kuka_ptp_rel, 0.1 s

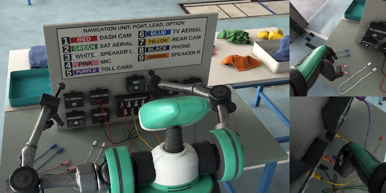R joints 112 23 -105 75 -95 85 -31, 632 -91 127, 26 41 -88, 2 -91 -42, 2, tips 18 34 106, 18 57 108, 7 46 63, -10 43 55, -22 42 50. L joints 137 92 -104 117 -99 89 -98, 459 397 247, 11 -41 -91, -61 -75 26, 12, tips 17 -28 107, 17 -66 108, 6 -44 75, -10 -40 66, -22 -39 59. Torso joints 205. Base. Camera -829 367 1272, 79 -23 -57, -25 -97 3

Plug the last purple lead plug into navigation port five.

R: PTP_REL {A1 -0.22, A2 -0.65, A3 0.08, A4 -1.58, A5 0.05, A6 -0.08, A7 -0.89}
R: GRIP(0.0)
L: GRIP(11.7)
